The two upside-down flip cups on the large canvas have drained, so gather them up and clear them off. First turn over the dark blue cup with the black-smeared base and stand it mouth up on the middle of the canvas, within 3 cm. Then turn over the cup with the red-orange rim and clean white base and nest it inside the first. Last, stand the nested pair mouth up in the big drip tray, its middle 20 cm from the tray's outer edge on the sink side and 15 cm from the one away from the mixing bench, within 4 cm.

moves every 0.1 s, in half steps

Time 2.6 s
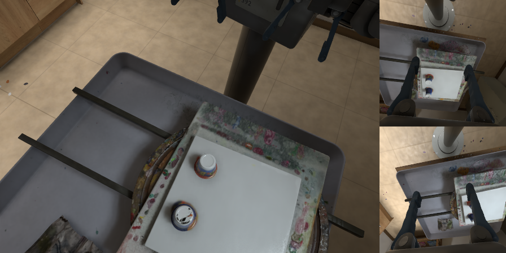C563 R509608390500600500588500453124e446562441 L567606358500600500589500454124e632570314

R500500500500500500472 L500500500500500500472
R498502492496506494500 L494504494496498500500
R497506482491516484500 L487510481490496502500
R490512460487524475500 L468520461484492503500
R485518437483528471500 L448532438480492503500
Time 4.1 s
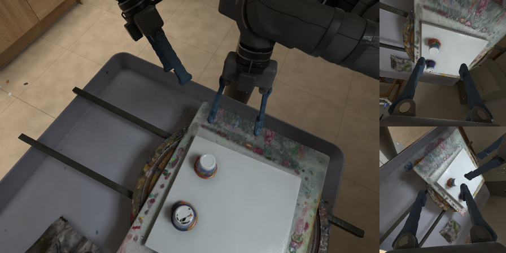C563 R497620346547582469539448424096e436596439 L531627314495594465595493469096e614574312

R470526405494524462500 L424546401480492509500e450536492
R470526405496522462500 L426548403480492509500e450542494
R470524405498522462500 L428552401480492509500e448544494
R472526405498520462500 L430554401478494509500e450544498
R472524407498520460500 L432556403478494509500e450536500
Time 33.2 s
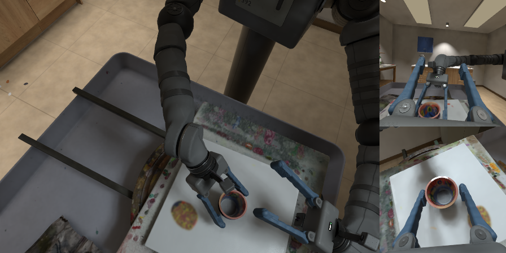C563 R535666271552574456435500424090e494612383 L544618276420461546546509588096e637646319

hold
hold
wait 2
R500498502
R498486508
R491470516500498500500
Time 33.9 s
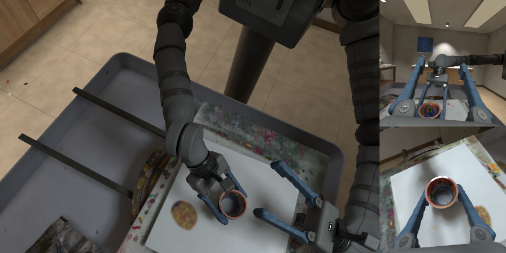C563 R535666271552574456435500424070e493611383 L544618276420461546546509588096e637646319

R472452537500496500500
R454440560500494500500
R433444583500492500500
R420454597500490498500
R416470603502490498500e381474583
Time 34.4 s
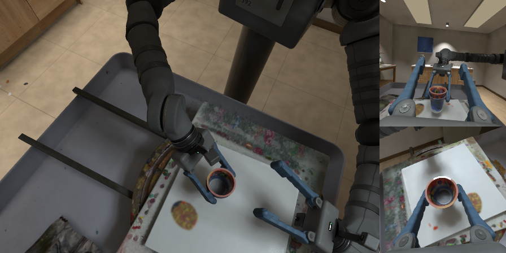C563 R525655285553573457438499421070e471604394 L544618276420461546546509588096e637646319

R414478607502490498500
R416488609502490500500
R415492611502490498500
R417496611502490498500
R419498611502490498500
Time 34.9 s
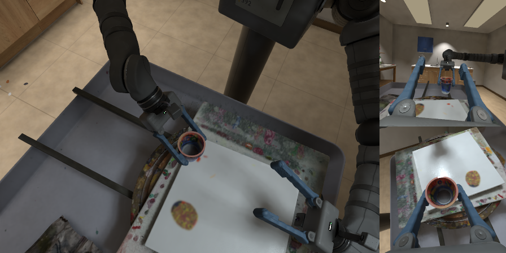C563 R508652306555573461443499418070e448602415 L544618276420461546546509588096e637646319

R419504613502490500500
R419508615502490500500
R421510615502490500500
R423512615502490500500
R425516613502490500500
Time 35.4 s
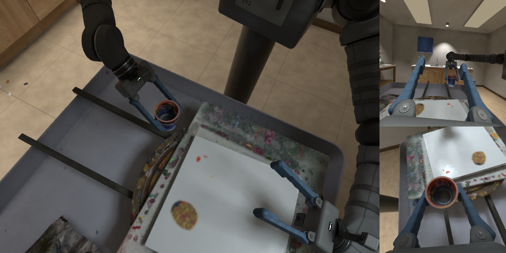C563 R489653334558573465449499414070e436603439 L544618276420461546546509588096e637646319

R425520615502490500500e470504607
R425524615502490498500e476504605
R427528615502490498500
R429534613502490500500
R431542613502490500500
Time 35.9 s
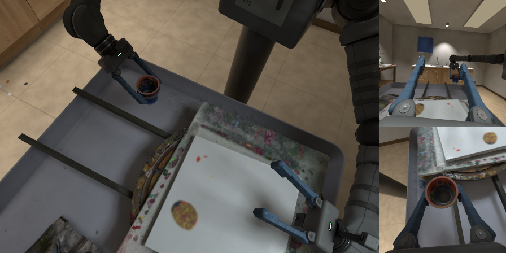C563 R475657357560573468454500411070e430604463 L544618276420461546546509588096e637646319

R434550609502490500500
R438560606502490500500
R444572600500490500500
R448584592500492500500
R457600578
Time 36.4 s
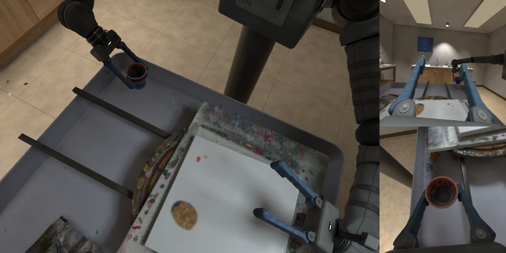C563 R460672383563573473461499408070e431609482 L544618276420461546546509588096e637646319

R466612561e505524524
R476618543
R483616527
R491606516
R496594508
